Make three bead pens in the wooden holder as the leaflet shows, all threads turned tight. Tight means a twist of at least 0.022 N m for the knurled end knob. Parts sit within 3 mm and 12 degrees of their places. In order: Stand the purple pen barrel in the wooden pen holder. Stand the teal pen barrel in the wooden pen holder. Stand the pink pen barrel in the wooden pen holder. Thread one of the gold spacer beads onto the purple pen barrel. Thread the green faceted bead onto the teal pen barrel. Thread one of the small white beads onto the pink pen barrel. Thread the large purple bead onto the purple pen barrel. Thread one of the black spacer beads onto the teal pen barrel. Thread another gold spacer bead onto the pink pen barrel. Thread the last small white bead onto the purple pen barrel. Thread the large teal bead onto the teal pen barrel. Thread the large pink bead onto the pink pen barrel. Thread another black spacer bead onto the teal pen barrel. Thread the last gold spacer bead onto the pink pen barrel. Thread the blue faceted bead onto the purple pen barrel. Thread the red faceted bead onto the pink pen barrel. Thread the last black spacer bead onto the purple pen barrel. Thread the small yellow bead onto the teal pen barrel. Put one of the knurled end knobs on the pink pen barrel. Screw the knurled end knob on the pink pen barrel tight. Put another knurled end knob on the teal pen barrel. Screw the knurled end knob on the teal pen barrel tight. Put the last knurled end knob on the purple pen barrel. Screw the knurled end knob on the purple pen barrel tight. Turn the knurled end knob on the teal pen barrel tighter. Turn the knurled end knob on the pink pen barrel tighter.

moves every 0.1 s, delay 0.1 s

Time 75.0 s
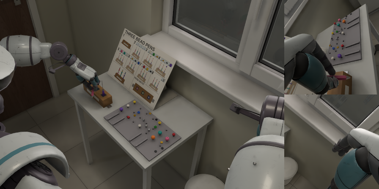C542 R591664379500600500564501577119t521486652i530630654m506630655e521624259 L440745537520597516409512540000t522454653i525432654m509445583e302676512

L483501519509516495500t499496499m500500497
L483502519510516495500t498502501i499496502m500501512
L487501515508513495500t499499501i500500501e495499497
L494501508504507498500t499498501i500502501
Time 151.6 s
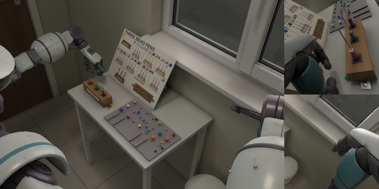C542 R591664379499600499564501577119t521486652i530630654m506630655e523628259 L437763585504600498412505547010t524463634i526420635m509446592e348705515

hold
hold
hold
L499506498500496501500
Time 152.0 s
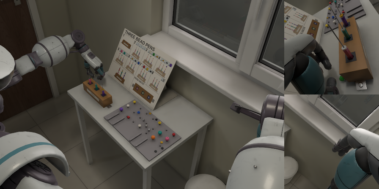C542 R591664379499600499564501577119t521486652i530630654m506630655e523628259 L437766583505600497414505551010t524463634i526420635m509446592e349707514

L498513495500492501500
L497518494499491500500
L498519495499492499500
L499520497
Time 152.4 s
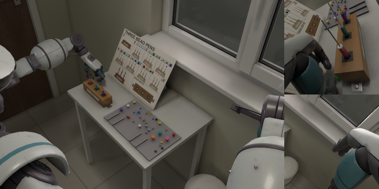C542 R591664379499600499564501577119t521486652i530630654m506630655e523628259 L437770581504600497410505543010t524463634i526420635m509446592e345709512

L500519499500498500500
L501512500
hold
hold
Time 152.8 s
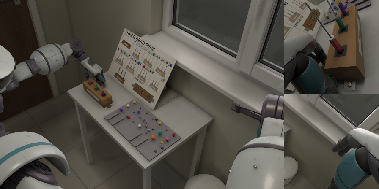C542 R591664379499600499564501577119t521486652i530630654m506630655e523628259 L437778581504600497408505539010t524463634i526420635m509446592e344713510

hold
Lt500497500i500502500
Lt500493500i501505500
Lt500494500
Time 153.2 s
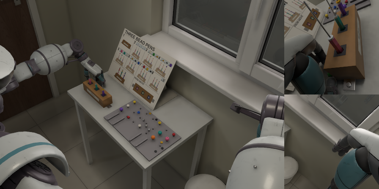C542 R591664379499600499564501577119t521486652i530630654m506630655e523628259 L437778580504600497408505539010t524463633i526420635m509446592e344713510

Li501505500
Li500505500
Lt500502499i500501499
L500501500t500500498i500502498m500500497
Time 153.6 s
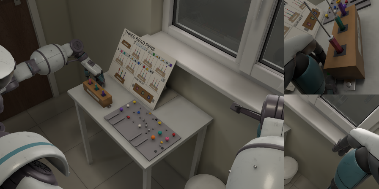C542 R591664379499600499564501577119t521486652i530630654m506630655e523628259 L437777580504600497408505539002t524458634i527426636m509446592e344713510

Lt501498498m500501496
L500501500t501496498i501503499
L500501500t501497499m500500496
Li500503500m500500496
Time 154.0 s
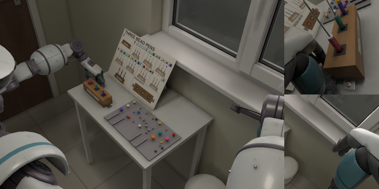C542 R591664379499600499564501577119t521486652i530630654m506630655e523628259 L437778580504600497408505539002t524458632i527426634m509446589e344713510

L500502500m500500496
Lm500500496
Lt500497499m500500496
hold
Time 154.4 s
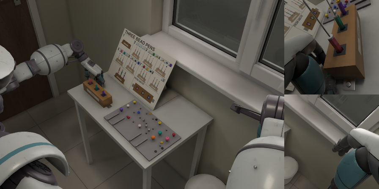C542 R591664379499600499564501577119t521486652i530630654m506630655e523628259 L437778580504600497408505539001t524458632i527427635m509446584e345713510

Lm500499497
hold
hold
L500498501
L501495502
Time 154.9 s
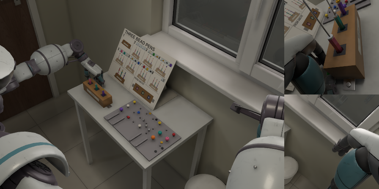C542 R591664379499600499564501577119t521486652i530630654m506630655e523628259 L437778580504600497408505539002t524458632i527427635m509445580e345713510

L504493505
L507492507t501497500i501504499m500499500
L508492508
L507494508
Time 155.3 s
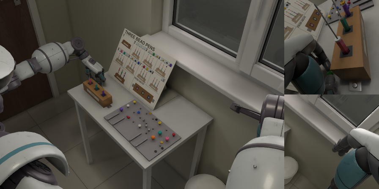C542 R591664379499600499564501577119t521486652i530630654m506630655e523628259 L439775583505600497408505539002t524458633i527427635m509445580e347712511

hold
L502499502
hold
L500500500501500500500
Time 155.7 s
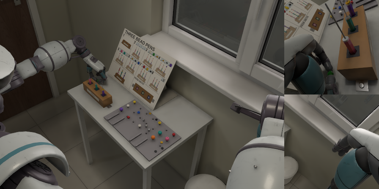C542 R591664379499600499564501577119t521486652i530630654m506630655e523628259 L440774584504600497408505539002t524458633i527427636m509444580e350710512

hold
hold
L500491497503502499500
L500481494506505498500
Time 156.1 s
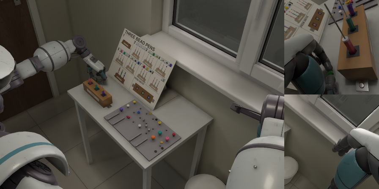C542 R591664379499600499564501577119t521486652i530630654m506630655e523628259 L440774584504600498408505539002t524458633i527427636m509444580e350710512

L499468491510507496500
L498461488513509494500
L498457486515510494500
L498458486515510494500e466490498
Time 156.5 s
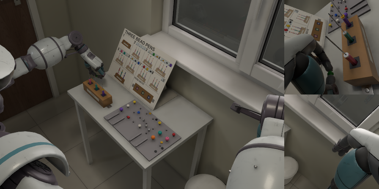C542 R591664379499600499564501577119t521486652i530630654m506630655e523628259 L440761581511599513413503550002t524458633i527427636m509444580e339710511

L499458487514510494500e469489498
L499459487514510494500e472489498
L499463484514510493500
L499468481514510493500
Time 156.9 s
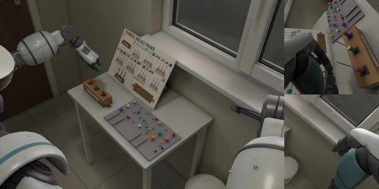C542 R591664379499600499564501577119t521486652i530630654m506630655e523628259 L440743576521592532421497561002t524458633i527427636m509444580e326706511

L498477475514510493500
L499483471514510492500
L499492465513510491500
L499498463512510491500
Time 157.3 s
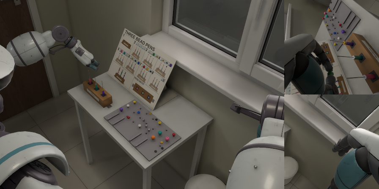C542 R591664379499600499564501577119t521486652i530630654m506630655e523628259 L440733566536581546430491570002t524458633i527427636m509444580e314704507

L499503467510508493500
L500504476507506495500
L500503487504504497500
hold
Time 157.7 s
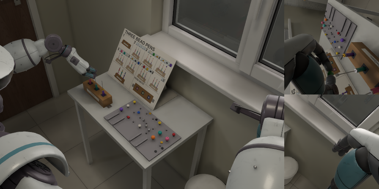C542 R591664379499600499564501577119t521486652i530630654m506630655e523628259 L441733554547571552436487576002t524458633i527427636m509444580e303705501

hold
hold
L500500500499500500500
L501501502499500499500
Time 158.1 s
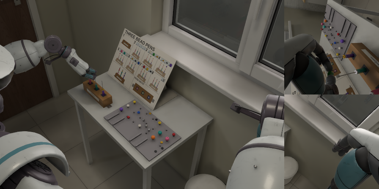C542 R591664379499600499564501577119t521486652i530630654m506630655e523628259 L441734554548571551437487577002t524458633i527427636m509444580e302705501

L502502504498500498500
L503503505498500498500
L503503504498500498500
L503503504498500498500
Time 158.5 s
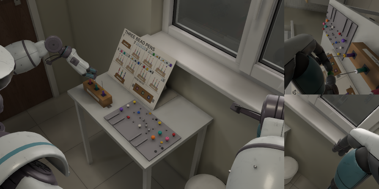C542 R591664379499600499564501577119t521486652i530630654m506630655e523628259 L442735555550571550437491577002t524458633i527427636m509444580e303706500

L502503504498500498500
L502502504
L502503503499500499500
L502504502
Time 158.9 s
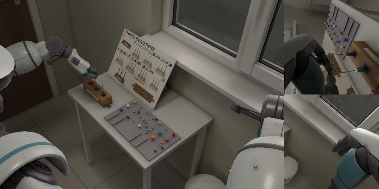C542 R591664379499600499564501577119t521486652i530630654m506630655e523628259 L443736557552571548437494577002t524458633i527427636m509444580e304708500

L501505501
L500504501
L500504500
L500504500
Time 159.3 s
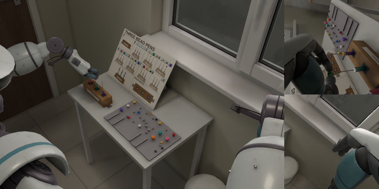C542 R591664379499600499564501577119t521486652i530630654m506630655e523628259 L443737557552571548437495577002t524458633i527427636m509444580e305709500

L500505500
L500500500
Lt501496499i500504498
Lt500496499
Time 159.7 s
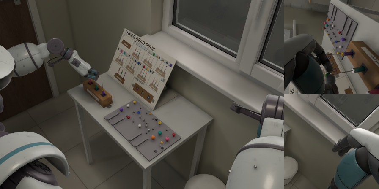C542 R591664379499600499564501577119t521486652i530630654m506630655e523628259 L443738557552571548437495577000t525456633i528430635m509444580e305709500

Li500502499
hold
Lt500499499i500502500
Lt500498499
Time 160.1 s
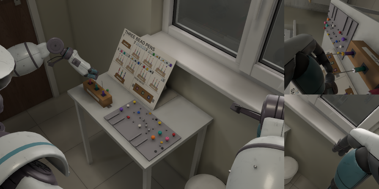C542 R591664379499600499564501577119t521486652i530630654m506630655e523628259 L443738557552571548437495577000t524453632i528432633m509444580e305709500

hold
Lt500499502i500500502m500501513
Lt500498502i500502502
Lt500497501
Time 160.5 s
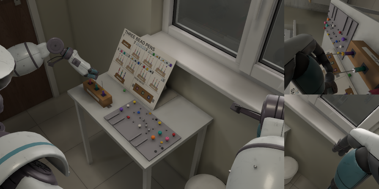C542 R591664379499600499564501577119t521486652i530630654m506630655e523628259 L443738557552571548437495577000t524452632i528433634m509445582e305709500

Lt499500500i500501500
Lt500498499i500503498m500500499
Lm500500496
Lt501497499
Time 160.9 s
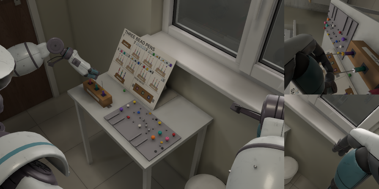C542 R591664379499600499564501577119t521486652i530630654m506630655e523628259 L443738557552571548437495577000t524451633i528434635m509445592e305709500

Lt500498499m500500496
Lm500500497
Lm500500497
hold
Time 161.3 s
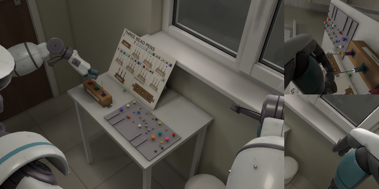C542 R591664379499600499564501577119t521486652i530630654m506630655e523628259 L443738557552571548437495577000t524451633i528434635m509445587e305709500

hold
L500492500
L501484500499500500500t500500499i500500499m500500501
L507483502496499502500t500506500i499493500m500500503
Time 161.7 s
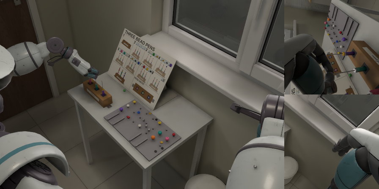C542 R591664379499600499564501577119t521486652i530630654m506630655e523628259 L443736557552571548437495577000t524451633i528434635m509445586e305709500

L514492504493498506500t500512502i498487500
L524508508490498509500t500512501i498487500m500500503
L530521510488498511500t500508500m499500505
L533529510486497512500
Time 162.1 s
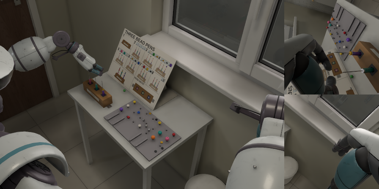C542 R590664379499600499564501577119t521486652i530630654m506630655e523628259 L449736559544580540435498576008t524462634i526422635m509445589e314708505

L533529510486497513500
L532529510486497513500m500500501
L532529510486497512500
L533530510486496512500
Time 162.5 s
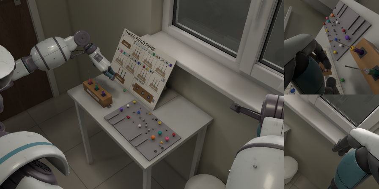C542 R591664379499600499564502577119t521486652i530630654m506630655e523628259 L462748562528593524432502574011t524464633i526420635m508445593e338711510

L533530511487496512500
L533529511487497512500
L531528510487497511500
L525523508489497509500
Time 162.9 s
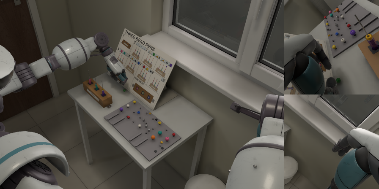C542 R591664379499600499564502577119t521486652i530630654m506630655e523628259 L473760565514599507429505570011t524464633i526420635m508445593e366709512

L518517506493498507500
L509509504497499504500
hold
hold
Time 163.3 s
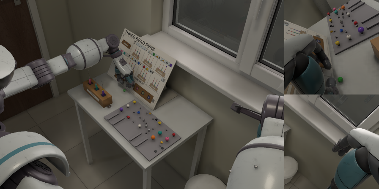C542 R591664379499600499564502577119t521486652i530630654m506630655e523628259 L480767567504600494427507568011t524464633i526420635m508445593e388702511

hold
L500506498503502498500
L499512496505504496500
L498518496505504495500
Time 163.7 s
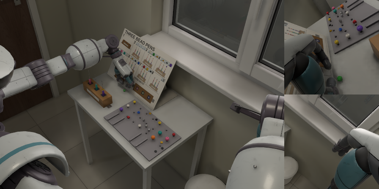C542 R591664379499600499564501577119t521486652i530630654m506630655e523628259 L480768567505600497428506569011t524464633i526420635m508445593e387703511

L498518498504503496500
L499518499
L501516499
L501510500500500499500
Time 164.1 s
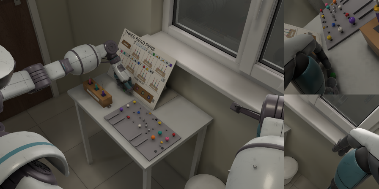C542 R590664379499600499564501577119t521486652i530630654m506630655e523628259 L480775566509600502431505572011t524464633i526420635m508445593e384708510

L500505500
hold
hold
Lt500499500i500501500
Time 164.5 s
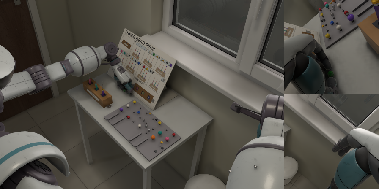C542 R591664379499600499564501577119t521486652i530630654m506630655e523628259 L480778566510599501431506572011t524464633i526420635m508445593e385709509

Lt500495500i500505500
hold
Li500505500
Lt500498500i500505500
Li500505500
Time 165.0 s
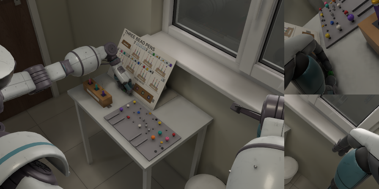C542 R591664379499600499564501577119t521486652i530630654m506630655e523628259 L480778566510599502431506572004t524459633i526424635m508445593e384709509

Lt500498500i500505500
Lt500501499i500501499
L500501500t501498498i501502498m500500497
Lm500501496
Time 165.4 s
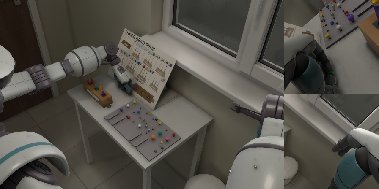C542 R591664379499600499564501577119t521486652i530630654m506630655e523628259 L480778566510599502431506572002t524459633i527428636m508445593e384709509

L500502500t501496499i501503499
Lm500500496
L500502500m500500496
Li500503499m500500496
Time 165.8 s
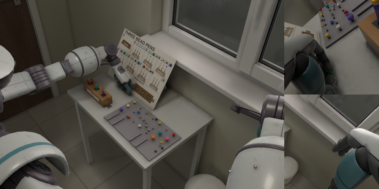C542 R591664379499600499564501577119t521486652i530630654m506630655e523628259 L480778566510599502431506572001t524458632i528428635m508446589e385709509

Lm500500496
Lm500500496
hold
Lm500499497
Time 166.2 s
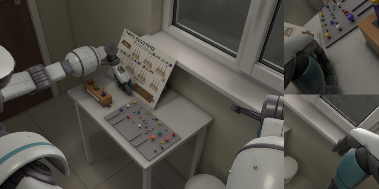C542 R591664379499600499564501577119t521486652i530630654m506630655e523628259 L480778566510599502431506572001t524458633i527428635m508446584e385709509

hold
hold
L500499497
L500497493500499500500
L498497485500497500500
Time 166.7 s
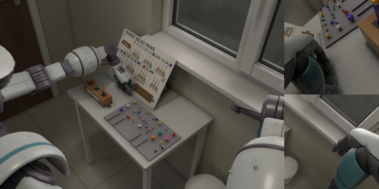C542 R591664379499600499564501577119t521486652i530630654m506630655e523628259 L480778566510599502431506572001t524458633i527428635m508445580e384709509

L495499478500494500500
L494500474500493500500
L495500476500494499500
L497501483499496499500
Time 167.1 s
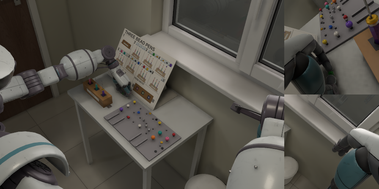C542 R591664379499600499564501577119t521486652i530630654m506630655e523628259 L478777558509600503426505567001t524458633i527428635m508445580e373716508

L499504490
L500503496
L500502499
hold
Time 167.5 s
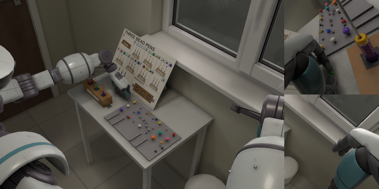C542 R591664379499600499564501577119t521486652i530630654m506630655e523628259 L478778553510599503424506564001t524458633i527428635m508445580e367719506

hold
Lm500500499
L500501500t500499500i500501500m500500499
Lt500501500i500499500m500500501
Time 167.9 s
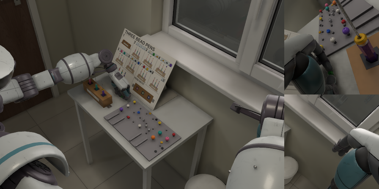C542 R591664379499600499564501577119t521486652i530630654m506630655e523628259 L478778553510599503424506564001t524458633i527428635m508445580e367719506

Lm500500501
Lt500501500i500499500
Lt500501500i500499500
Lt500504500i499496500
Lt500506500i499495500
